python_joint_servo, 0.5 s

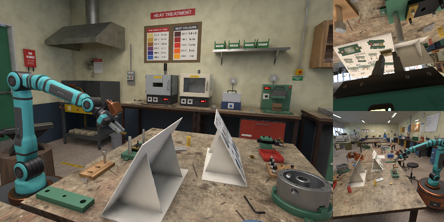R joints 19 -3 110 -6 18 6, 754 -240 168, 77 -29 -57, 35 94 -1, 23. Base. Camera 996 -1228 445, 0 99 -17, 100 0 2
arm.servo_j([0.324, -0.058, 1.929, -0.098, 0.306, 0.107])
arm.gripper.move(0.023)
base.move(0.000, 0.000, 0.000)

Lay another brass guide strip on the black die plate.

arm.servo_j([0.099, 0.022, 1.920, -0.728, 0.317, 0.851])
arm.gripper.move(0.000)
